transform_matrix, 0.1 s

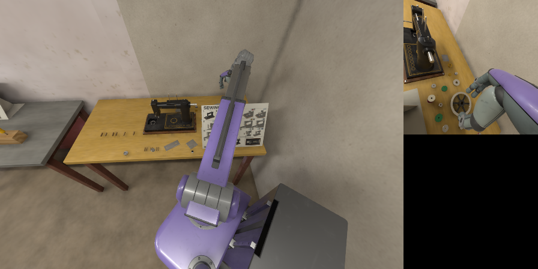R 331 -631 1102, -11 8 -99, 95 -30 -13, 41, tips 15 17 122, 24 74 123, 6 72 123, -9 31 78, -19 33 71. Base. Head -55 53. Camera -3 108 1669, 34 -49 -80, -82 -57 0
matrix: 0.305 0.946 -0.109 0.331 0.951 -0.297 0.083 -0.631 0.046 -0.129 -0.991 1.102; gripper: 0.041; thumb: 0.015 0.017 0.122; index: 0.024 0.074 0.123; middle: 0.006 0.072 0.123; ring: -0.009 0.031 0.078; little: -0.019 0.033 0.071
base: 0.000 0.000 0.000
head: -0.963 0.926

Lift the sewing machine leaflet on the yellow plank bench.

matrix: 0.414 0.896 -0.157 0.313 0.908 -0.395 0.141 -0.624 0.064 -0.201 -0.977 1.102; gripper: 0.030; thumb: 0.015 0.024 0.122; index: 0.024 0.069 0.123; middle: 0.006 0.067 0.123; little: -0.018 0.033 0.072
